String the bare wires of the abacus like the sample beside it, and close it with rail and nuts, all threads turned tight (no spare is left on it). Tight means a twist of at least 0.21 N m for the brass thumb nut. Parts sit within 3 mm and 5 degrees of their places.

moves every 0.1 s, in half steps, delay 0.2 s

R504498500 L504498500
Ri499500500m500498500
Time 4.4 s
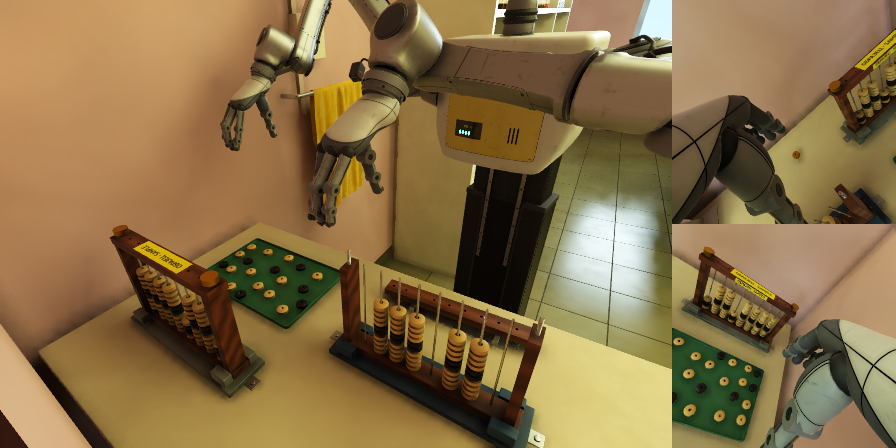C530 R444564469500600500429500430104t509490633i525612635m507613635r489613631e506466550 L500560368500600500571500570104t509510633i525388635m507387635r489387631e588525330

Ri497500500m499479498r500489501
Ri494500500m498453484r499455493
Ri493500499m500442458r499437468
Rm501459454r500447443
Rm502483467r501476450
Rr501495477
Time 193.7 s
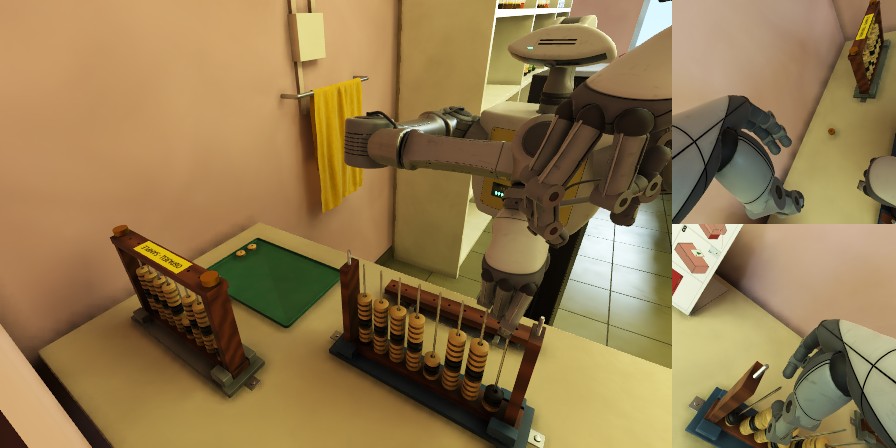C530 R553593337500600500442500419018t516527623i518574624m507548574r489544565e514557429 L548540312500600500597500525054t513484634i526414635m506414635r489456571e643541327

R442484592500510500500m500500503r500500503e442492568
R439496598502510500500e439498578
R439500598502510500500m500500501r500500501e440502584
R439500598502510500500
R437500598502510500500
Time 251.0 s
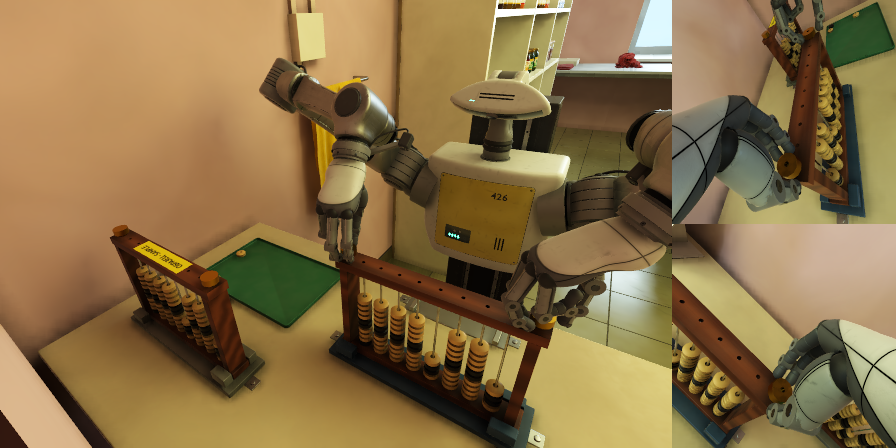C530 R500588376500600501470501405030t515527634i526573635m506574635r489544569e467534478 L561588331501600500600499502030t515472634i526426636m507426635r489457571e671544343

R498498502498384498500 L500498504498382502500
R500498500498384498500 L500498502498382502500
R502500500500382498500e478548425 L498498500498382500500e409432524
R502498500500382498500 L498498502498382500500
R502498502502382496500e498542391 L500496502498382498500e379430539
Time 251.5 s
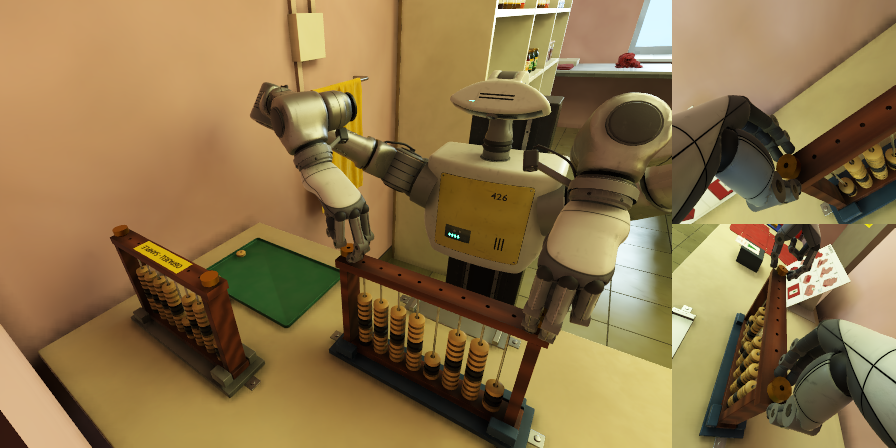C530 R499588376499600500572501431031t515527634i525574635m506574635r489543571e457549475 L561588332500600501542499591030t515472634i526426636m507426635r489457571e662530351

R504498502502382498500 L502496502498382498500
R504498500502382498500e523530378 L502496502498382498500e372450544
R504500500502384500500 L504498502498384498500
R504498500502420500500 L502498502498418498500
R506500501504464500500 L502498502498462498500
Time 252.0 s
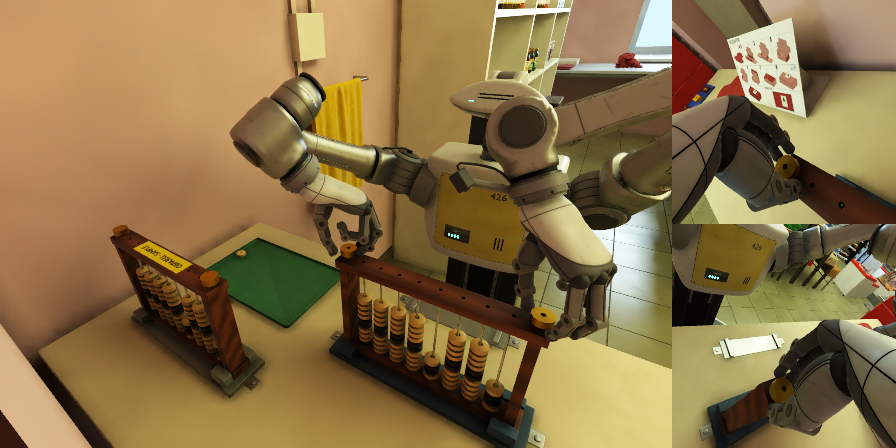C530 R499588376500600499599500517031t515527634i525574635m506574635r489543571e458557453 L560588332499600501453499588030t515472634i526426636m507426635r489457571e639518359

hold
R506496505502498500500 L504496504
R502498502
Rm500499500 Li500502500m500501500
Rt501504500i500497500m500495500 Lt501497500i500505500m500504500
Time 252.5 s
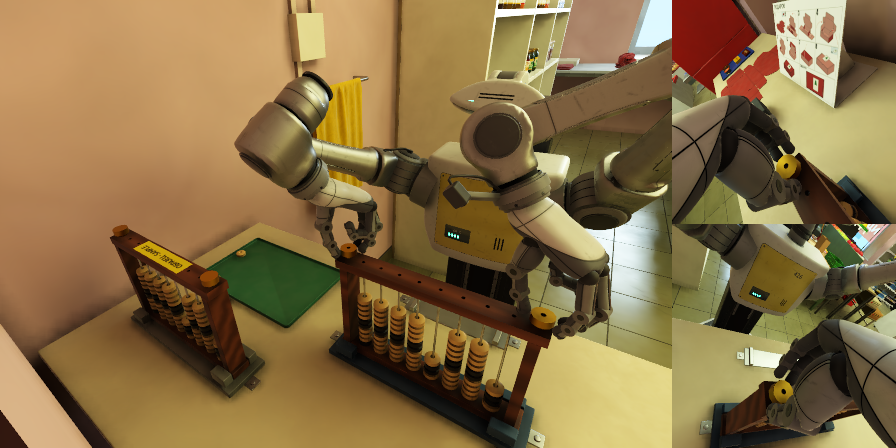C530 R500587376500600500591500542031t515527634i525574635m506574635r489543571e462559443 L561588332500600500432500573030t515472634i526426636m507426635r489457571e629515362

R502498500500502500500i500496500 L502500500500502500500t501496500i500506500m500505500
R504498502500504500500t501504500m500495500 L502500502500504500500i500506500m500505500
R502498502500506500500t501503500i500496500m500500499 L502498502500504500500t500499500i499506500m500505500
R502500500500508500500t500499500i500496500 L502498502500506500500t500497499i499503499m500502499
R500500500500510500500 L502500502500510500500t501490498i499506498m499504498r500499497
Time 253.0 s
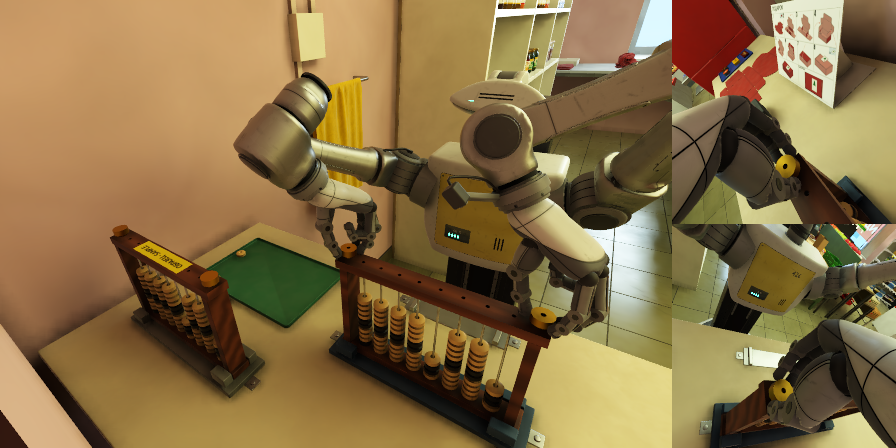C530 R500588376500600500592499540024t515530634i525570635m506570636r489543571e462559443 L560588332500600500433500574023t515470634i526431636m507430636r489457571e629515362

R502498502500522502500t500502500i500501500m500498500e496492518 L502500502500522500500t501483496i498508497m499506497r500500497
R502498502498536502500t501509498i500497499m500495499r500500498 L502498502500536500500t501484495m500507497r500500497
R502498502498558500500t501515496i499494498m500492498r500500497 L502498500500558500500t501483495i498510497m500508497r500500497
R502498500500578500500t501516495i499492498m500491497r500500497e480486572 L502498500500580500500t501484495r500500497e574522472
R502498500500596500500t501514496i499494498m500492497r500500497 L502498500500598502500t501484495r500500497
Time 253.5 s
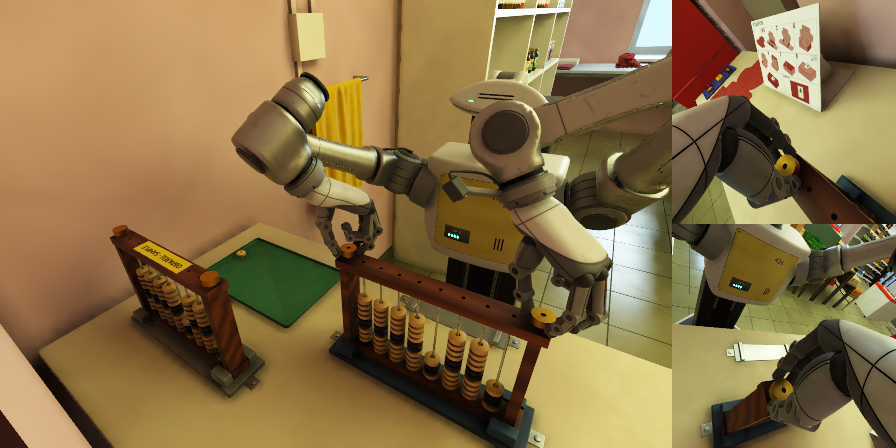C530 R499588376500600500598500520022t516532634i526569635m507571635r489543570e460558447 L560588332501600500449500586020t516468634i526432636m507431635r489457568e633516361

R502498500498608500500t501514496i499493498m500491497r500500497e489468603 L502498500502608502500t501484495r500499497
R500498500498616500500t501515496r500500497 L502498500502614502500t501484495r500499497
R500498500498616500500t501515496r500501497 L502498500500616502500t501484495r500499497e604568467
R500498498498616500500t501515496r500501497 L502498500500616502500t500484495
R500498500498616502500t501515496r500501497e530446558 L502498500502616502500t500484495r500499498
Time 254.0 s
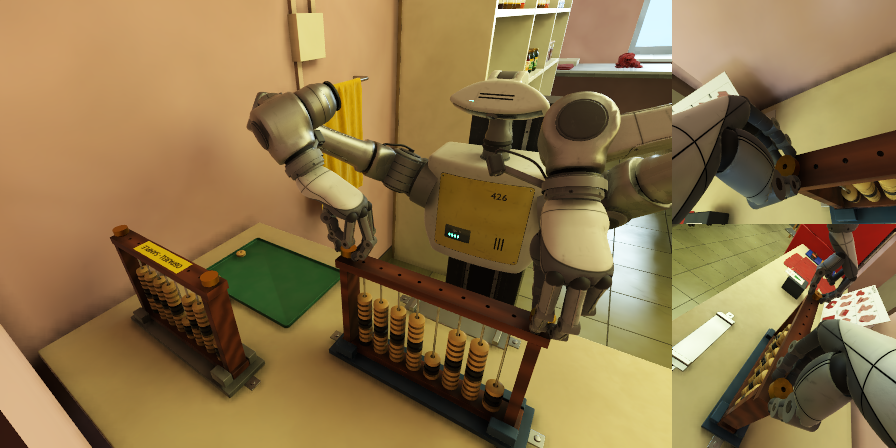C530 R500588376500600501576501435020t516533634i526568635m507571635r489544565e457551470 L560588332501600500536499593020t516468634i526433636m506432635r489455563e657527352

R500498500498614502500t501515495r500501497 L502498498502614502500t500484495
R500498500498612502500t501515495 L502498498502612502500t500484495r500498499
R498498498498610500500t501515495r500501499 L500498496502610502500t500484496
R498498498498610502500t501515496r500501499e547444457 L500498496502610500500t500484496e472528465
R498498498500612502500t501515495 L500498498502612500500t500484496
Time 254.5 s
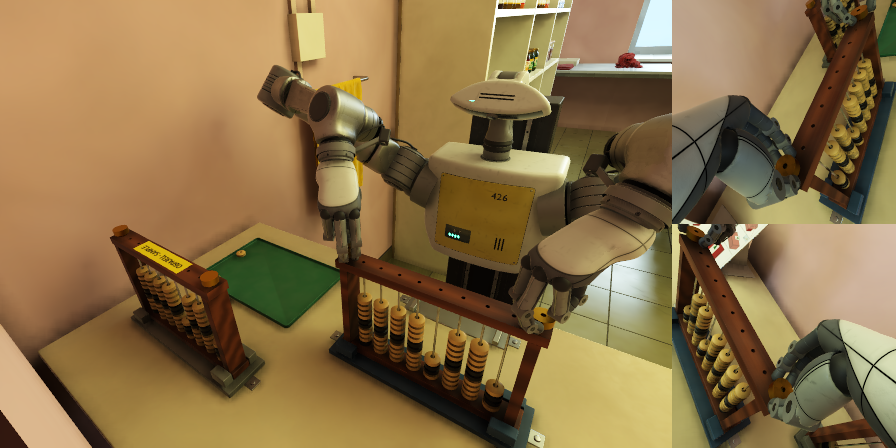C530 R500588376501600501477501403020t516533634i526568635m507570635r489545561e465536481 L561588332501600499600499509020t516468634i526432636m506432635r489453560e672543345

R498498500500614502500t501516495m500493497e571434425 L500498498502614500500t500484496
R498498500500616502500t501516495 L500498498504616500500t499485495
R498498500500618502500t502517495e590442409 L498498498502616498500t499486495i498511496e394524456
R498498500502618500500t502517495 L498498498502616498500t499486496m500509497
R498496502502616500500t502517495i499496499 L498498500502616498500t499487496i498512496e380518473
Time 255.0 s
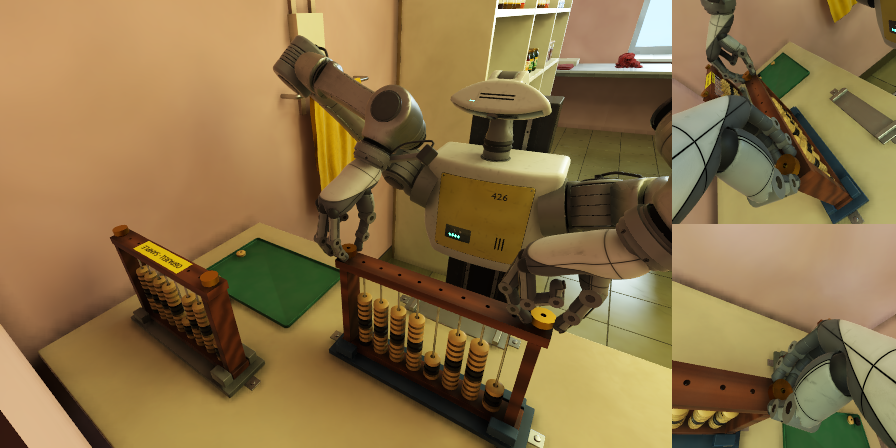C530 R500588375501600499405500467020t515531634i526566635m507569635r489546560e483521463 L561588331500600499561500421020t516466634i526431636m506431635r489453560e655550334

R500496502502588502500t502517495 L498498500502588498500t499487496
R502496502502544502500t502517495 L498496502500544496500t499487496
Rt502518495 Lt499487496
Rt502518495 Lt498487496m500510496
Rt502517495 Lt498487496i498511497m500509496
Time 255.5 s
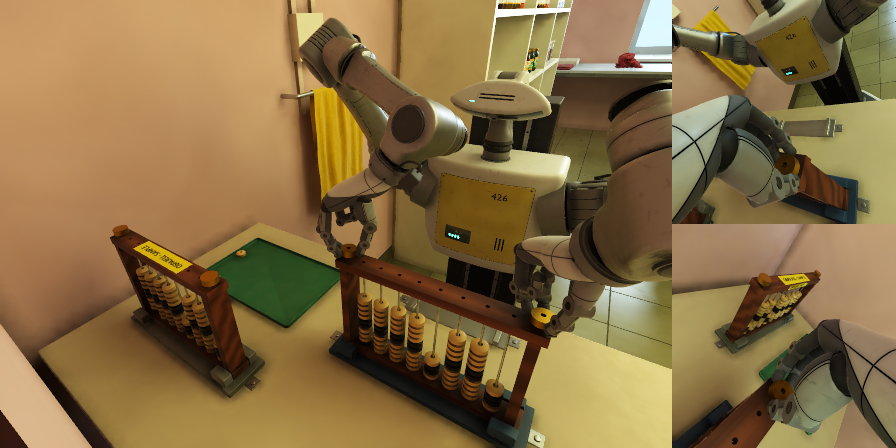C530 R500588375499600500404500527020t515532634i526567635m507569635r489546560e496516450 L561588331500600500505500400020t516467634i526431636m506431636r489453560e638553330

R500498502500498498500t501508498i499498499m500497499 Lt499494499i499505499m500504499
Rt500499500i500499500m500499500 L500498500500498500500t500501500i500499500m500500501
R500498502500494498500i500501500m500501500 L500498502500494500500m500499500
R500496502500490498500 L500496502500490500500
R502498502500480498500t500500499i500502500m500501500 L500496502500480500500t500501500i499500500m500500499
R502498504500468500500t500499500i500502500m500502500 L500496504500468500500t500502500i500499500m500499500
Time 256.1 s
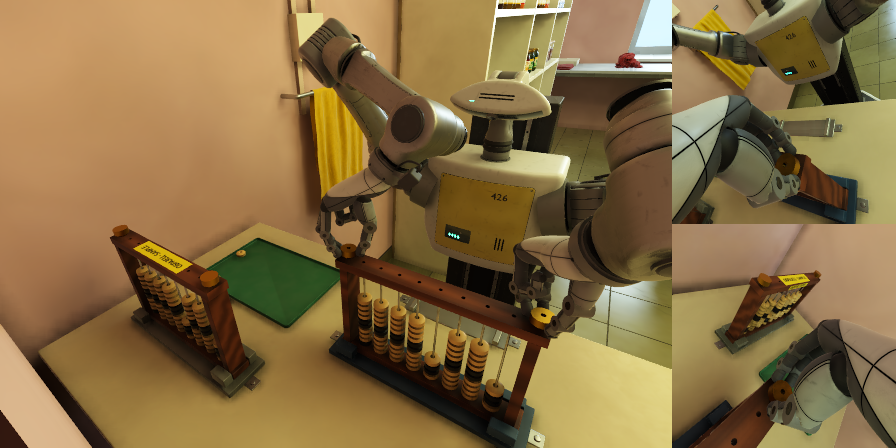C530 R499588375500600500403500526023t515529634i526567635m507570635r489546560e496516451 L561588331500600500507500400023t516468634i527429636m506429636r489453560e639553330

R500500504500446500500t500497500i500503500m500503500 L500498504500446500500t499503500i499497500m500497500
R500500504500424500500e448518553 L502498504500424500500i500498499e567486515
R500500504500406498500t500499500i500502500r500500501 L502498504500406500500i500498499r500501502
R501498506500392498500 L501496506500392500500t500501500r500502505e593476536
R499498506498386498500i500502500r500499502 L500498504500386500500t500502500i499500500m500501499r500501506
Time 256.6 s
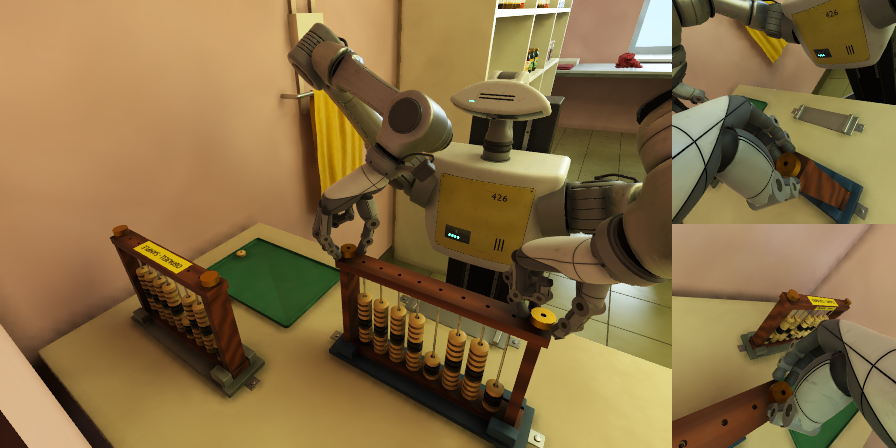C530 R500588375500600501402500480030t515527634i526571635m507574635r489546560e485520462 L561588331501600500551500414029t515471634i526426636m506425636r489453560e653550334

R499498506498384498500r500498505e419566582 L500498504500384502500r500501506e581470547
R500498504498384498500i500502500r500497507 L500498504498384502500r500501505
R500498504498386498500r500498507 L502496504498386502500r500502504
R498500502498388498500r500500505e455556539 L500498504498388502500r500501503e520464536
R498500502498386498500r500500503 L500498504498386502500
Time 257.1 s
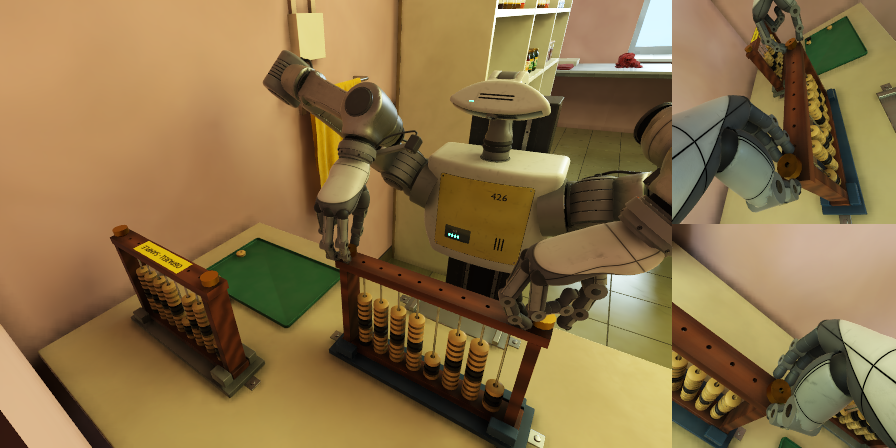C530 R500588376499600501465501407030t515527634i526573635m507574635r489543567e466536480 L561588331502600500600498497030t515472634i526426635m506426635r489456569e672542345

R498498500498384498500 L500498504498384502500
R500498502498384496500r500500501 L500498502498384502500e441440524
R500498500500384496500 L498500502498384500500
R502498502500382498500e484546410 L500498502496382498500
R504498502500382498500 L502498502496382498500
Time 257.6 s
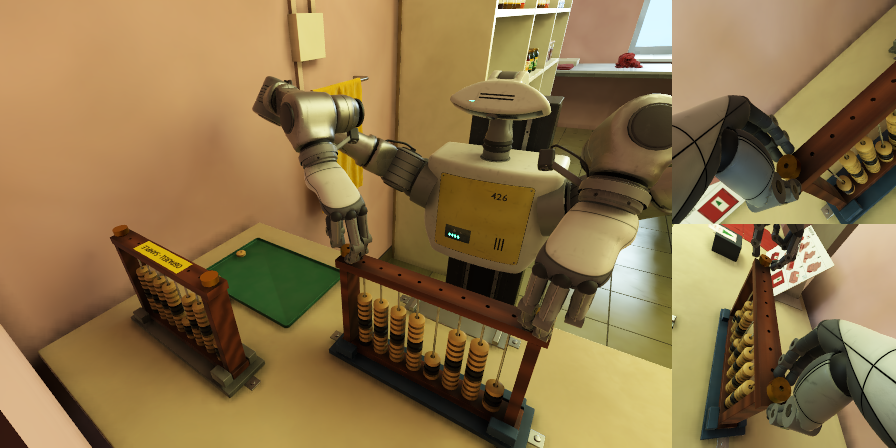C530 R499588376499600500552501414031t515527634i526574635m507574635r489543571e459545480 L561588332500600502564499577030t515472634i525426635m506426635r489456571e668533350

R504496500502382496500 L502496500498382498500e375438543
R504498500502382498500 L502498502498382498500
R504498500502382498500e531526379 L502498502498382498500e370462544
R504500502502406498500 L502498502498408496500
R506498501502450500500 L502496502498452496500
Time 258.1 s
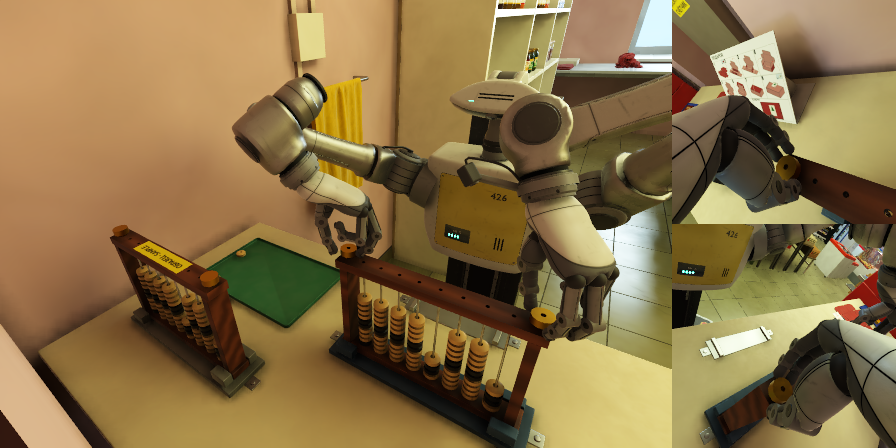C530 R499588376499600499600501500031t515527634i526574635m507574635r489543571e458556455 L560588332499600501467499595030t515472634i525426635m506426635r489456571e641517360

R506498503
L504496504
R502498502502500500500 L504498504500500500500
hold
hold
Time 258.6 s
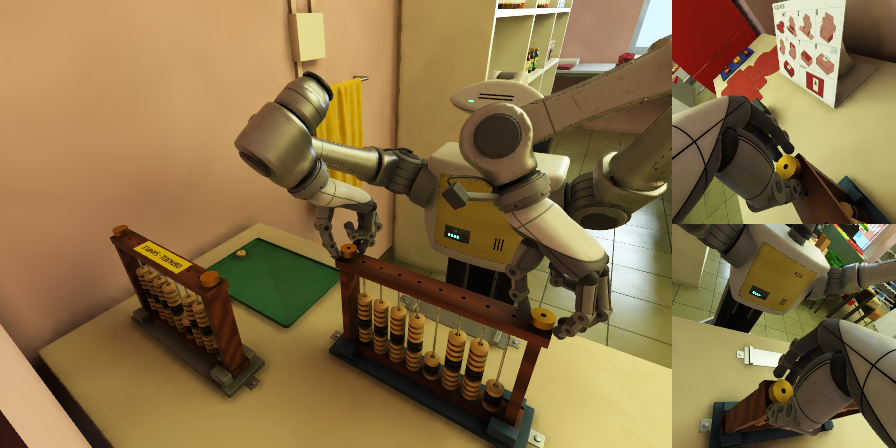C530 R499588376500600499591500541031t515527634i526574635m507574635r489543571e462558444 L561588332500600500432500573030t515473634i525426635m506426635r489456571e628514364

Rt500503500i500498500m500496500 L502500500t500498500i500503500m500503500
R504500502500502500500t501504500i500496500m500495500 L502500500500502500500t501497500i500505500m500504500
R504500502500504500500t501504500m500495500 L502500500500504500500m500504500
R502500500500506500500t501504500i500496500m500501499 L502500500500506500500t500497500i500505500m500504500
R500500500500508500500t500499500i500496500 L500498502500508500500t500502500i500505500m500504500
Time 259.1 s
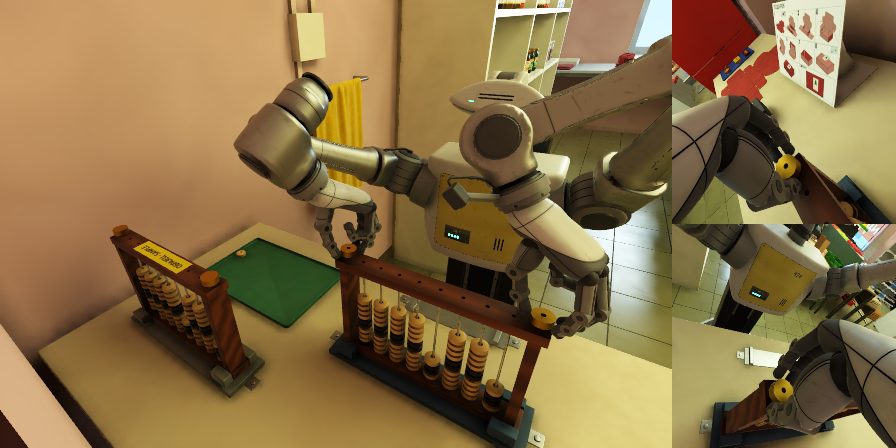C530 R499588376500600500591500541027t515529634i526572635m507572636r489543571e462558443 L561588332500600500432500573026t515471634i525429635m506429635r489456571e628514364

R500500500500512500500i500496500 L500498502500512500500t500501500i500501500m501500500
R502498502500524500500t500505499i499499500m500496500 L502500502500524500500t500494499i499502499m500502499r500500499
R502498502500540500500t501510498i499497499m500493499r500500497 L502500502500540502500t501487497i499506497m500505497r500500497
R502498502500562500500t501511497i498496498e484486557 L502498500500562500500t501483496i499508497m500508497
R502498500500582500500t501511497i499494498m499494498r500500497 L502498500500582500500t500490497i499505498m500505498r500500497
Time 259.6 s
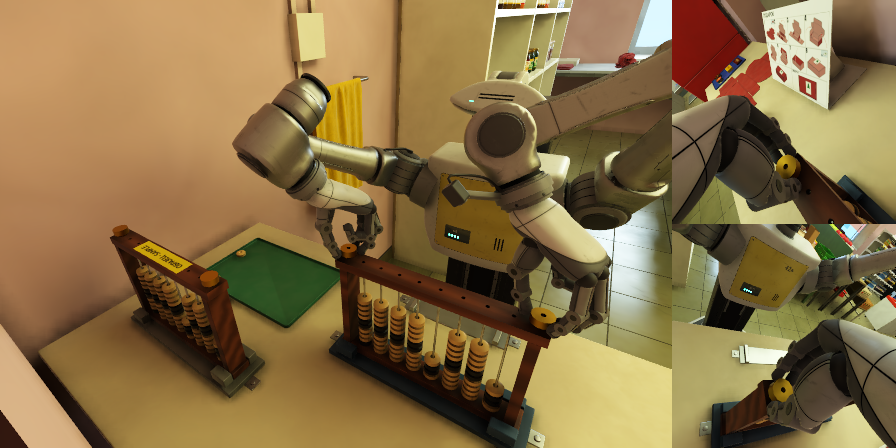C530 R500588376500600500595500531024t515530634i526569636m507572635r489543571e461558446 L561588332501600500440500580024t515471634i526432636m507430635r489456571e631515363

R502498500498600502500t501513497i499493498m499493498r500500497e483472597 L502498500500600502500t500489497i499505499m500506498r500500497e599538463
R502498500498612502500t501514496i499492498m499493497r500500497 L502498500500610502500t501487497i499506499r500500497
R502496500498616500500t501515496r500500497e501460605 L502498500500614502500t501485496m500507497r500500497
R500498500498616500500t501514495m500493497r500501497 L502498500502616502500t501485496i499508498r500499497
R500498500498616500500t500514496r500501497e524448577 L502498500502616502500t501485496i499507498r500499497e590570472
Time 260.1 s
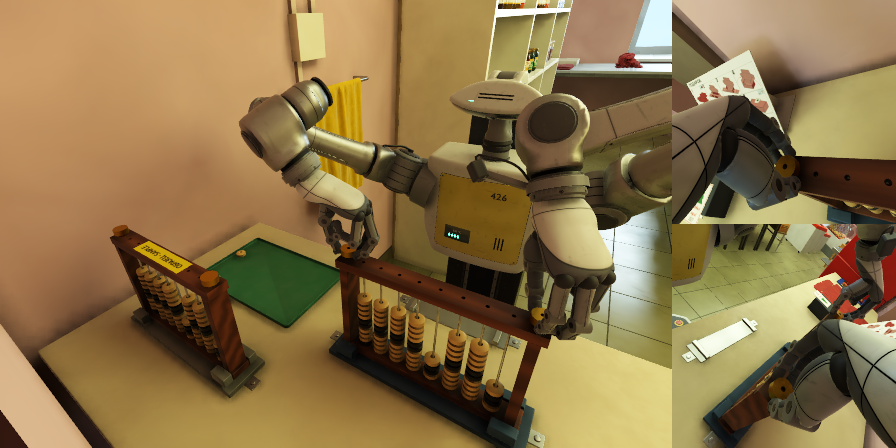C530 R500588376499600501591501458021t516533634i526569635m506569635r489544566e457552466 L560588332501600500511500599021t515469634i525433635m507431635r489456566e652522355

R500498500496616500500t500514496i498491497r500501497 L502498498502616502500t501485496r500499497
R500496500496614502500t500515496 L502498498502614502500t500485496
R500498500498610502500t500515496r500501498 L502498498502612502500t500485496m499508497r500499498
R500498498498610500500t500515496i498492498e541446474 L500498498502610502500t500485496e491534471
R500498498498612500500t500515496r500502499 L500498498502610500500t500486495r500499499
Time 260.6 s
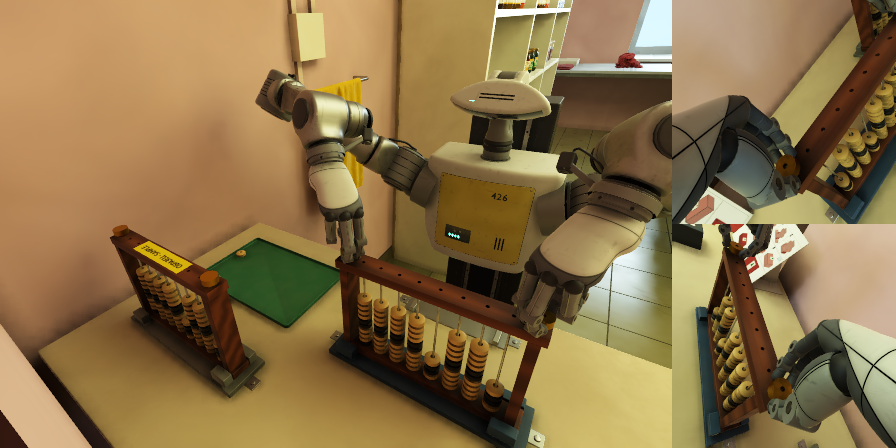C530 R500588376500600501512501401020t516532634i526569635m506568634r489545562e463540483 L561588332501600500590499543020t515468634i526433635m507431635r489455561e672539348

R500496500500612502500t500516495m500495498 L500498498502612500500t500485495
R498498498500614502500t500516495e575434420 L500498498502614500500t500486496e425530450
R498498498502616502500t500516496 L500498498504616500500t500486496
R498496500502618502500t500517495i499494498m500496499 L498498498502616498500t500486496i498509497e392526456
R500498500502618500500t500517495m500497499 L498498498502616498500t500487496m500509497
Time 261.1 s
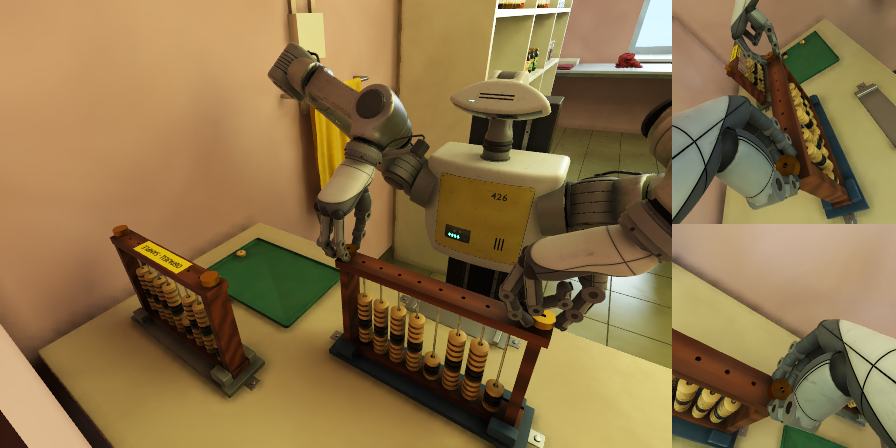C530 R500588376501600500418500443021t515531634i525568635m507567634r489547560e481522467 L561588332500600499580499440020t516468633i526432635m506431635r489454560e659548336

R500498500502614500500t500517495i499495498e588472411 L498498500502614498500t499487497e384518475
R500498500502578502500t500518495 L498498500502580498500t499487496
R502496500502536502500t500517495 L498498502500536498500t499488496
Rt500518495 Lt499488496m500510496
R500498500t499517495 Lt499487496
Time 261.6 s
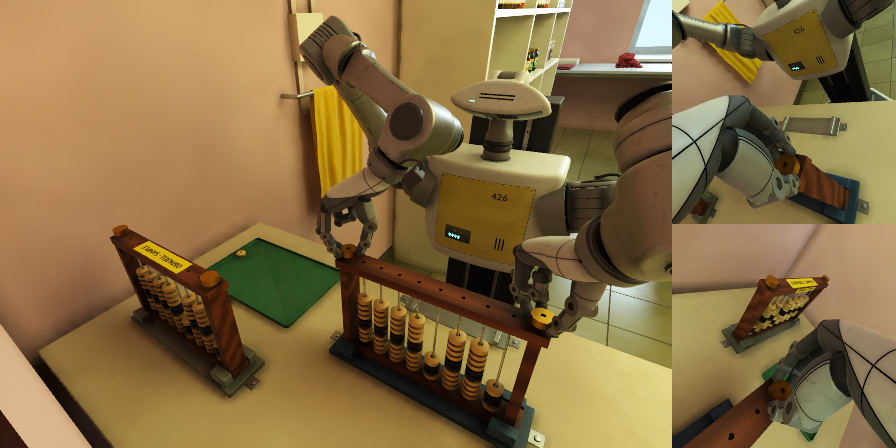C530 R500588376500600500403500525021t515531634i525568635m506568634r489547560e498515451 L561588331499600500507500400020t516467633i525431635m506430636r489454560e639552331

Rt499515496i500495499 L500498500500500498500t499489497i499508498m500508497
R500498500500498498500t500506499i500498500m500498500 Lt500495499i500503499m500503499
R498498500500496498500t500499500i500501500m500501500 L498498500500498498500t500501500i500499500m499500500
R500498500500494498500 L498496502500492498500m500499500
R500498502500490498500m500501500 L500496502500488498500t500501500i499500500
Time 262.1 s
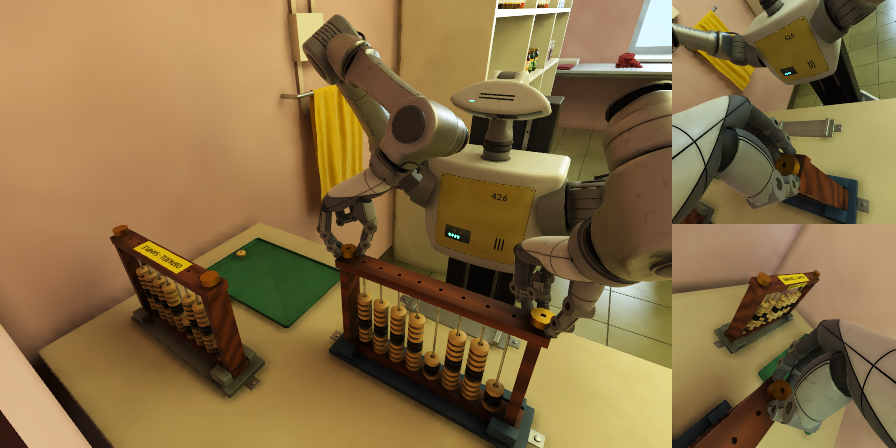C530 R500588375499600500403499526023t515529635i526568635m506568635r489547560e498515451 L561588331500600500506500400022t516468634i526430636m506429636r489454560e638552331

R502498502500478498500t500501500i500502500m500501500 L500496502500478500500t500501500i499500500m500499500
R502498502500462498500t500499500i500503500m500503500 L500496504500464500500t500502500i500499500m500499500
R502498504500442500500m500503500 L500496504500442500500i500498499m500499499e551488512
R500500504500422500500 L500498504500420500500
R500498504500402498500i500501500m500501500r500499503 L502498504498402500500
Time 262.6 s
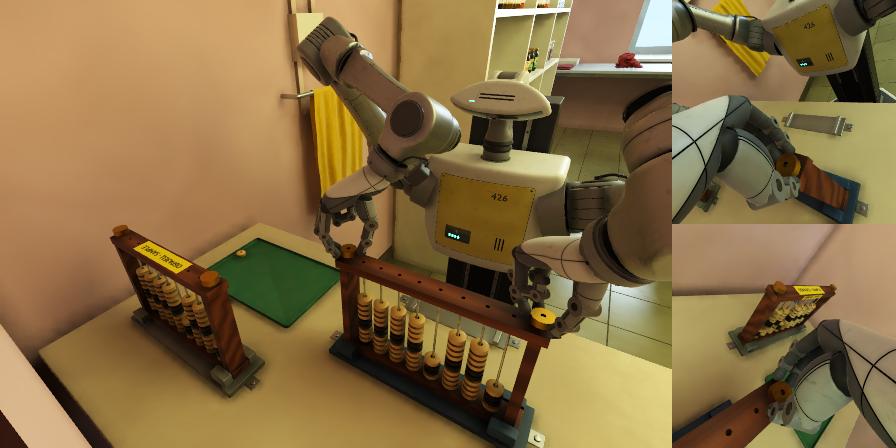C530 R500588375500600500400500506027t515528634i525571635m506571635r489547560e495516454 L561588331500600500526500403026t515470633i526428636m506427636r489454560e642552331

R500498504500390498500i500501500m500501500r500498505e413548581 L502498504498390500500r500500501e595478537
R499500506498384498500r500498505 L500496504500384502500t500501500i500499500r500502505
R499500506498384498500 L500496504500384502500r500501506e577468549
R500498504498386498500i500501500r500499503 L500498504500386502500t500502500r500501506
R498498504498388498500r500499504e446562552 L500498504498388502500t500501501r500501505
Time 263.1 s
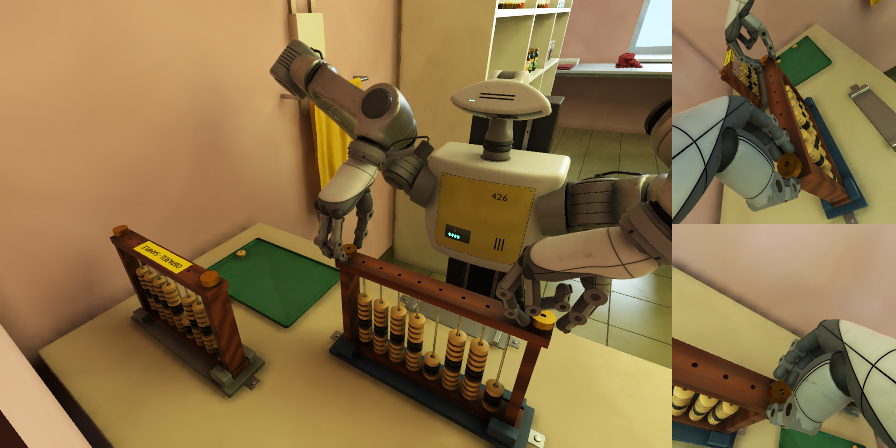C530 R500588376500600501434500425030t515527634i525573635m506573635r489545565e476525472 L561588331501600500592499461028t515471633i526426635m507426635r489455563e664546339

R498498502498388498500r500499504 L500498504498390502500t500501501r500501504
R500498502498388498500m500501501r500500503 L500498504498390502500r500501503e493456531
R500498502498388498500r500500502 L500498504498386502500
R500498502500386496500 L500498502498384502500r500500501
R500498500500384496500e476550429 L500498502496384500500r500500501e414432529
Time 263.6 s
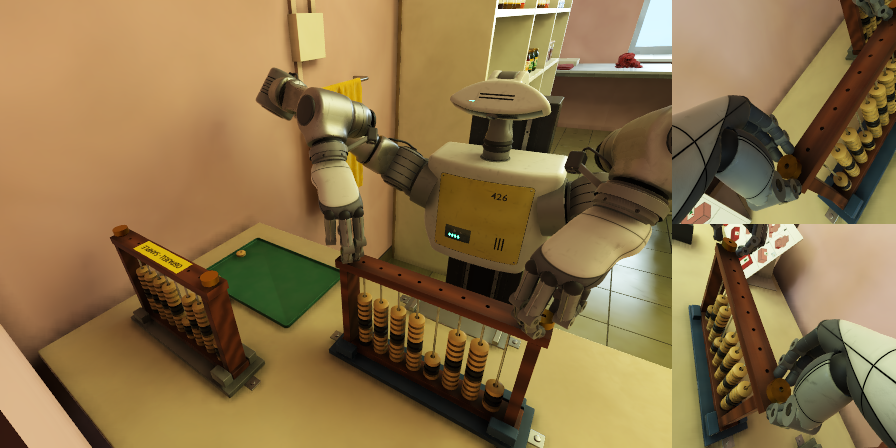C530 R500588376499600500526501404030t515527634i525573635m507574635r489544570e463540483 L561588332501600501583499555030t515472634i526426635m507426635r489457570e672537349

R502498500500382496500 L500498500498384498500
R502498502500382498500e494542393 L500496500498382498500e379428543
R504498502502382498500 L502498500498382498500
R504498500502382498500e520532377 L502496502496382498500e368450546
R504500500502384498500 L502498502498382496500
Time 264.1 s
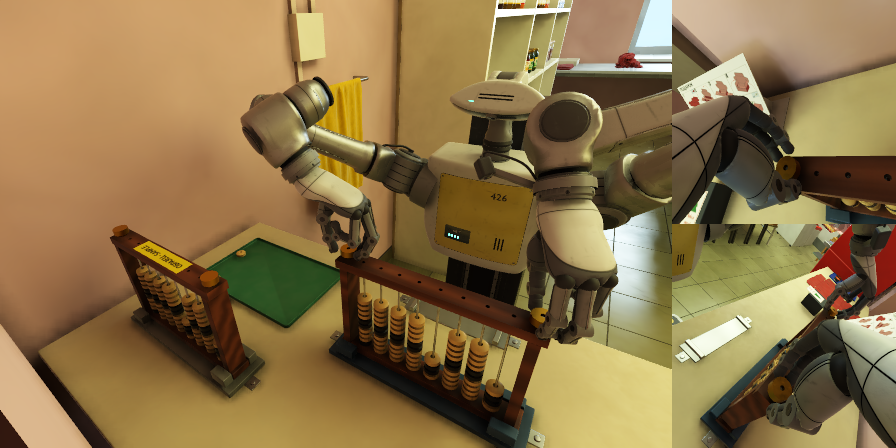C530 R499588376499600499596501472031t515527634i525574635m507574636r489544571e457552466 L560588331499600501496499600030t515473634i526426635m507426635r489457571e652521357

R504498500502412498500 L502496502498412496500
R504498500504454500500 L502498504498456496500
hold
hold
R504498502 L502498502500500500500
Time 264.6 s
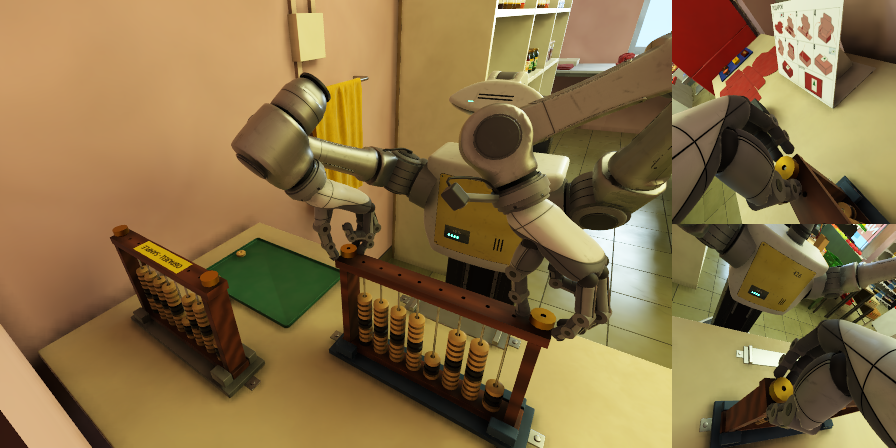C530 R499588376500600500591500542031t515527634i525574635m506574636r489544571e462558443 L560588332500600500432500573030t515472634i526426635m507426635r489457571e628514365

hold
Rt501503500m500497500 Lt500497500m500501501
R502500502500502500500t501506500i500497501m500494500 L502500500t501494500i500503501m500504501
R504502502m500494500 L504500502500502500500m500505500
R502500502500504500500t501505500i500496500m500494499 L504500502500504500500t500500499i500504500m500506499
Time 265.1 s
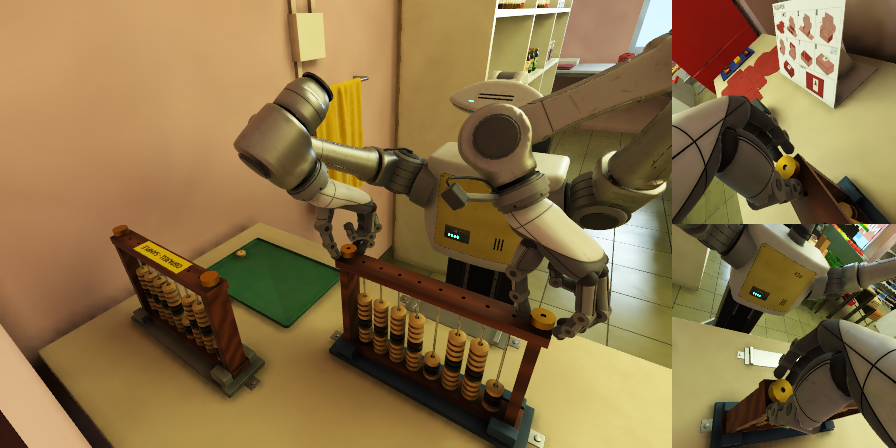C530 R499588376500600500591500541028t515529634i525574635m506573636r489544571e462558443 L560588332500600500432500573029t515471634i526426635m507427636r489457571e628514365

R502500500500504500500t500500499i500494500m500499499 L504500500500506500500i500506500m500506500
R502500500500508500500i500494500 L502500500500508500500i500506500m500501500
R502500500500514500500t500503499i500499500m500497499e499492510 L502500500500514500500i500506500
R500500502500526500500t501511498i499498498m500494498r500500499 L500500502500526500500t500499500i500502499m500503499
R500498502500542500500t502517496i499495497m500492497r500500497 L502498502500542502500t501493499i499504498m500507498r500500499e535506490
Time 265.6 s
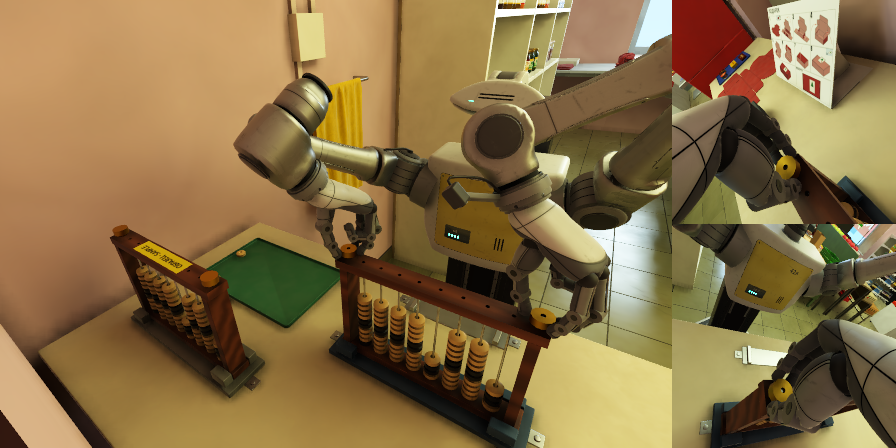C530 R500588376500600500593500537023t515530634i526568636m507570636r489544571e462558444 L560588332500600500435500576024t515472634i526433636m507432636r489457571e629514365

R502498502498564500500t501514497 L502498502500564502500t501487497i499506497m500508497r500500497
R502498502498586500500t501514496m500492497r500500497 L502498502500584500500t501487497i499507498
R502498500498602500500t501514496i499493498m500491497r500500497e484474595 L502498502500600500500t501487497i499507498r500500497
R502498500500610500500t501516495r500500497 L502498502502610502500t501486497i498508498m500508497r500500497
R502498500498614500500t502517495i498492498m499489496r500500497e505458601 L502498502502614502500t501484496i498509498r500500497e613566458
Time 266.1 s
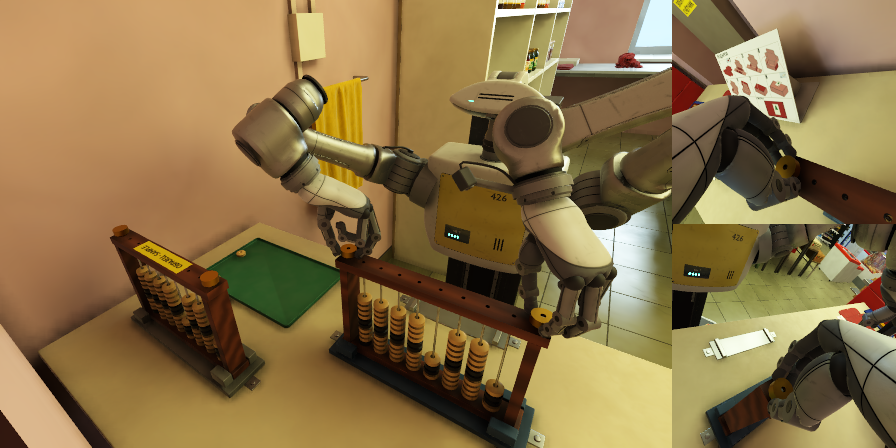C530 R499588376500600500599500484021t516533634i526569635m507570636r489544567e458555456 L560588332501600500483500599021t515470634i526433635m507433635r489457569e641517361

R500498500498616500500t502518495r500501497 L502498500502616502500t501484496i498510497m500509497r500500497
R500498500498616500500t502518495r500501497 L502498500502616502500t501484496r500499497e588568471
R500498498498616500500t502518495r500501497 L502500500502616502500t501485496m499510496r500499497
R500498500498614502500t502518495m500491497r500501498 L502498500502612502500t501485496r500499497
R498498500498612502500t502518495e538446498 L502498498502610502500t501485496
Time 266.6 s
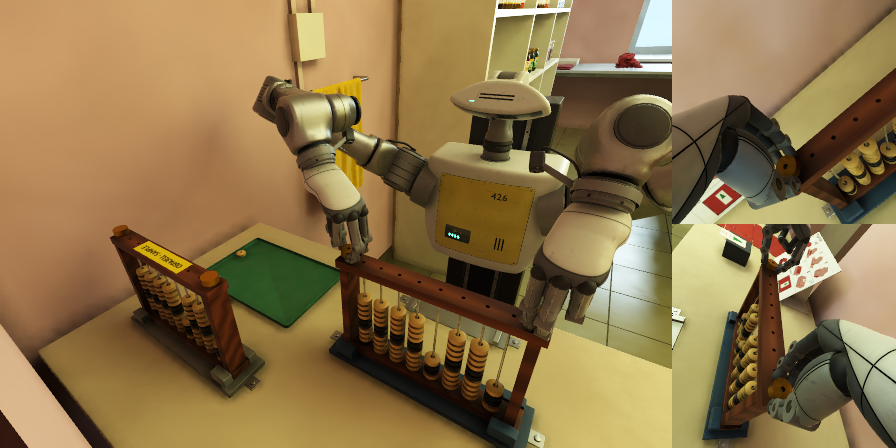C530 R500588376500600501539501408020t516532634i526568635m507569636r489545563e460544480 L560588332501600500575499566020t515469634i525433636m507433636r489456564e667532351

R498498500498610502500t502518495r500502499 L502498498502610500500t501485496r500499498
R498498500500610502500t502518495 L502498498502610500500t501485495
R498498498500614502500t502518494m499490496e566436433 L500498498504612500500t500486496i499512496r500498499e443532453
R498498498500616502500t502519494 L500498498504614500500t500486496
R496498500502616502500t502519494e590438411 L500498500504616498500t500486496i498512496e405528451
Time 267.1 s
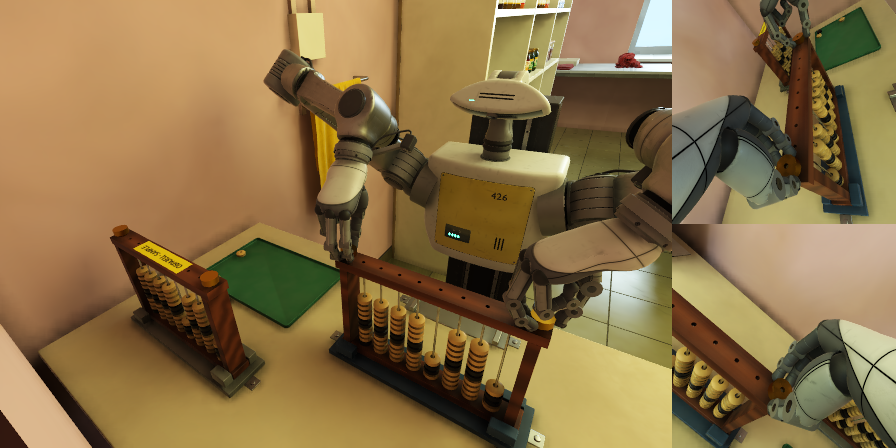C530 R500588376501600500445501416021t515532634i526568635m507569636r489547560e470530479 L561588332500600498597499475020t515468634i526432636m506433636r489454560e670543343

R496498500502618502500t502519494i499494498 L500498500502618498500t500486496
R498498502502618502500t502520494m499492497 L500498500502616498500t500487496e383520465
R500496502502612502500t502520494 L500498498502612496500t500487496
R500496502504576500500t502520494m500493497 L500498500500576496500t500487496i498513496
R500498502504532500500t502521494i499496499 L500498500500532496500t500487496
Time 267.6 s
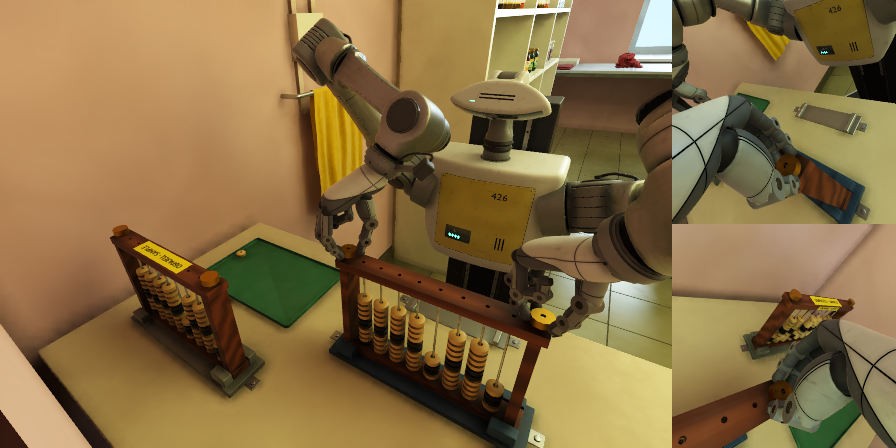C530 R500588375501600499400501503020t515531634i525566635m506568635r489547560e491516458 L560588332499600499529500404020t516468634i526431636m506433636r489453560e648550333

Rt502521494 Lt500488497
Rt502521494 Lt500488497
Rt502516496m500494498 Lt500490497i498511497m500508497
Rt501506499i500498500m500497499 L502498500500498498500t500496499i499504499m500503499
R500498504500498500500t500499500i500501500m500500499 L502498500500496498500t500500499i500499500m500499500
R500496504500494500500m500501500e500498502 L502496500500492498500t500501500
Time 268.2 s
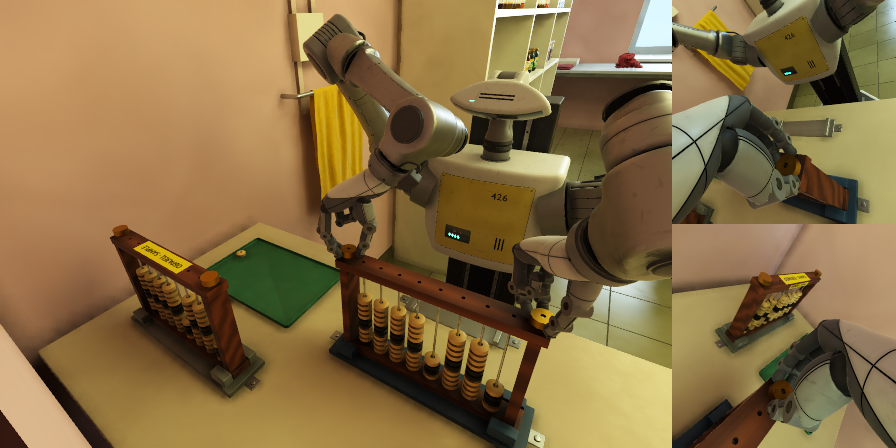C530 R500588375500600500404500527020t515531634i525567635m507568636r489547560e498515451 L560588332500600500505500400020t516468634i527431636m506433636r489453560e638552331

R502496504502488498500e497498506 L500494500500488498500
R502496504502476498500t500501499i500502500m500502500 L502496502500476500500t500501500i500500499m500500499
R502498504500462500500t500499499i500503500m500503500 L502498504500462500500t500503500i500499499m500499499
R502498504500440500500t500497499i500504500m500504500 L502496504500440498500i499497499m500498499e551488512
R502498504500418500500t500497500 L500496504500418498500m500498499
